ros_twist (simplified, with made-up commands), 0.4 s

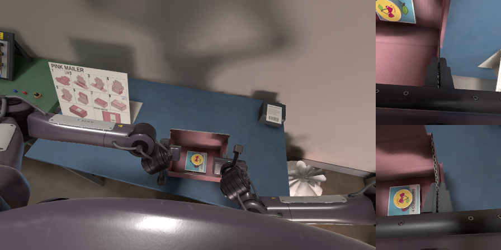R 395 -111 944, 71 -1 -71, -2 -100 -1, 2. L 402 118 959, 58 0 -82, 0 100 0, 2. Base. Head 7 57. Camera 124 8 1578, 53 7 -84, 12 -99 0

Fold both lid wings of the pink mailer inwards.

right_twist: {linear: {x: -0.022, y: 0.019, z: -0.024}, angular: {x: 0.08, y: -0.25, z: -0.18}}
right_gripper: {position: 0.000}
left_twist: {linear: {x: -0.027, y: -0.014, z: -0.025}, angular: {x: -0.08, y: -0.25, z: 0.21}}
left_gripper: {position: 0.000}
cmd_vel: {linear: {x: 0.000, y: 0.000}, angular: {z: 0.000}}
head: {pan: 0.00, tilt: 0.00}
